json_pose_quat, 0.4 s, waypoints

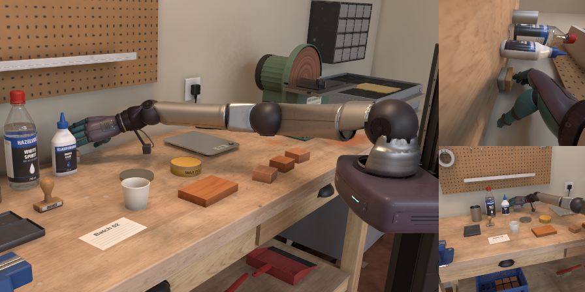R 818 -401 42, 67 -48 -57, 66 73 16, 96, tips 15 -12 123, 20 108 123, 4 106 126, -12 106 121, -28 104 102. Camera 565 968 490, -11 -95 -30, -99 10 5
{"arm": {"position": [0.818, -0.401, 0.042], "rotation": [0.455, 0.352, 0.812, -0.100], "gripper": 0.096, "thumb": [0.015, -0.012, 0.123], "index": [0.020, 0.108, 0.123], "middle": [0.004, 0.106, 0.126], "ring": [-0.012, 0.106, 0.121], "little": [-0.028, 0.104, 0.102]}}

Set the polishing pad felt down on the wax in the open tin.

{"arm": {"position": [0.787, -0.422, 0.041], "rotation": [0.453, 0.352, 0.813, -0.101], "index": [0.023, 0.104, 0.125], "middle": [0.004, 0.106, 0.125], "ring": [-0.012, 0.107, 0.121]}}
